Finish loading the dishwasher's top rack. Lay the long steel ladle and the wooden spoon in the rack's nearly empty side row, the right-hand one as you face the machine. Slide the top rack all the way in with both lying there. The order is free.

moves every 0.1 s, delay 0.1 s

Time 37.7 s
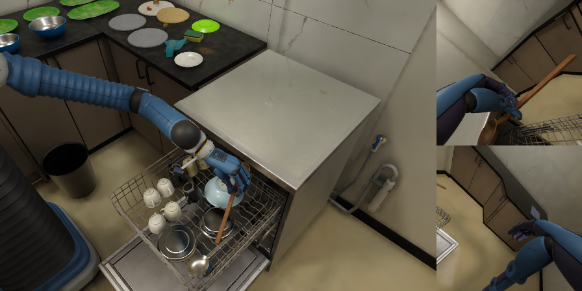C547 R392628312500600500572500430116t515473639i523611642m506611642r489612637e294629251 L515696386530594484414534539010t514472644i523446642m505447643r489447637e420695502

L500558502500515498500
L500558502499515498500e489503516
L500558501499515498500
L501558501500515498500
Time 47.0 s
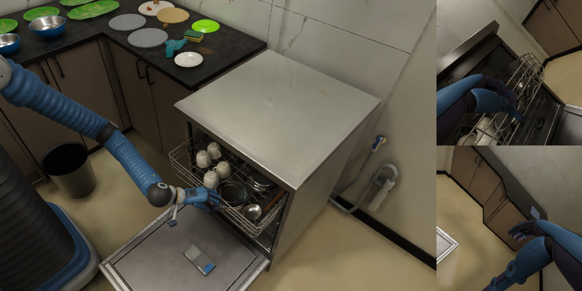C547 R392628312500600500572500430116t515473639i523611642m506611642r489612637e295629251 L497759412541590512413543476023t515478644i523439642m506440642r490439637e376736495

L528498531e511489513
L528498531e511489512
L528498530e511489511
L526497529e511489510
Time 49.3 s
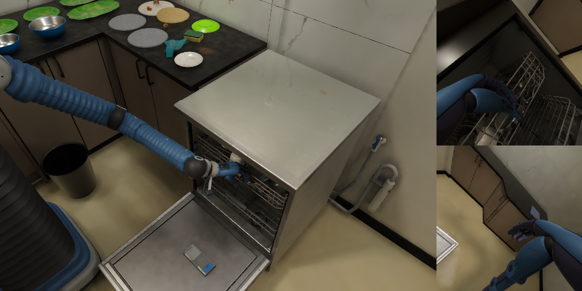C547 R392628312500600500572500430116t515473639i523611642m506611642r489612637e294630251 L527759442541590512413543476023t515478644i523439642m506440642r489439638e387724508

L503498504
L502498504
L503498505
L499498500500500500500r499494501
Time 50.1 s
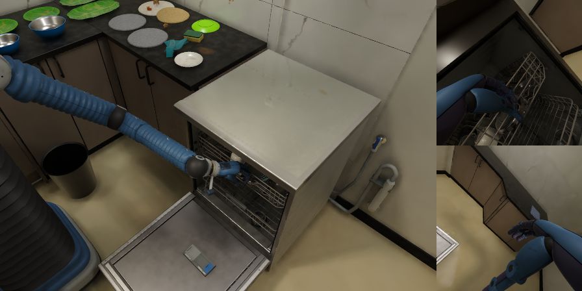C547 R392628312500600500572500430116t515473639i523611642m506611642r489612637e295630251 L528759443541590512413543476023t515478644i523439642m506440642r490441637e387724508

hold
Lm500499500r499492502
L495497496t500504500i500496500m500496500r499488502
L488497488t500507500i500493500m500493500r499485501
L479495479t500510500i500490500m500490500r500484500
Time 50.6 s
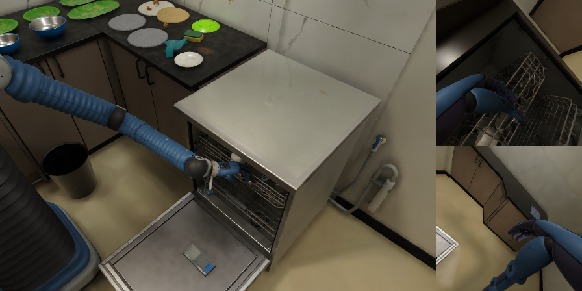C547 R392628312500600500572500430116t515473639i523611642m506611642r489612637e294630251 L526759442541590512413543476027t514479644i523437642m506437642r489432639e387724508

L473493473t500511499i500489500m500489500r501492499e493510491
L469489469t500510499i500491500m500491500e493510490
L468485467r500501499e494510488
L468483467e494510486
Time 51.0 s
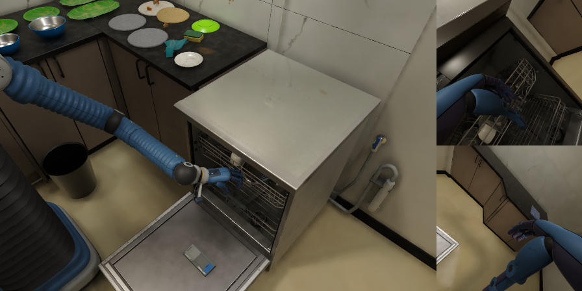C547 R392628312500600500572500430116t515473639i523611642m506611642r489612637e294630251 L515756431541590512413543476052t514492644i523425642m506425642r490422638e384728505

L471481470r500501500e496508486
L475481474e498506487
L479484478e499505488
L485489486e500504491
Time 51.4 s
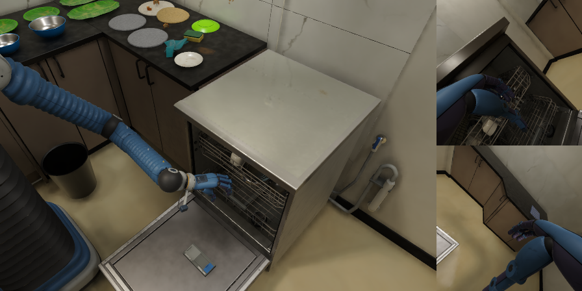C547 R392628312500600500572500430116t515473639i523611642m506611642r489612637e294629251 L504750419541590512413543476055t514494644i523424642m506424642r489423637e381731501

L493493494
hold
hold
hold
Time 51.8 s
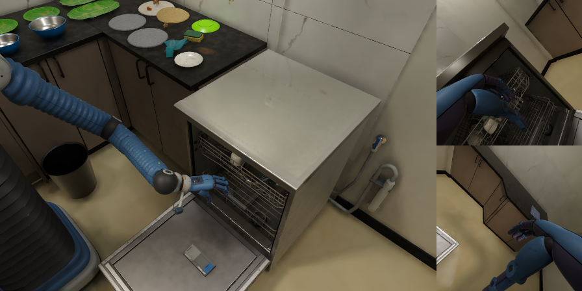C547 R392628312500600500572500430116t515473639i523611642m506611642r489612637e295630251 L502748416541590512413543476055t514494644i523424642m506424642r490423638e381732499

hold
hold
hold
hold
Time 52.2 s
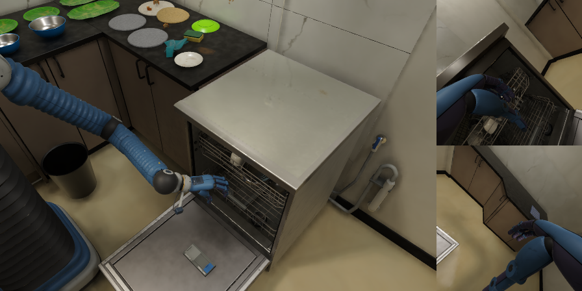C547 R392628312500600500572500430116t515473639i523611642m506611642r489612637e295629251 L502748416541590512413543476055t514494644i523424642m506424642r490423638e381732499

hold
hold
hold
hold
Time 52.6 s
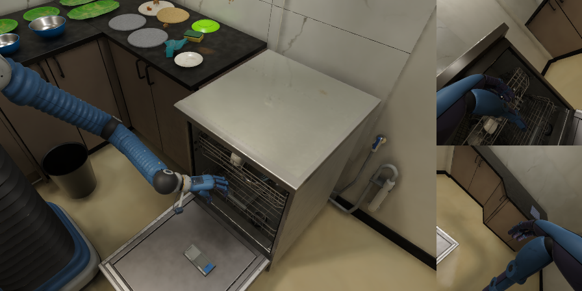C547 R392628312500600500572500430116t515473639i523611642m506611642r489612637e295630251 L502748416541590512413543476055t514494644i523424642m506424642r490423638e381732499

done
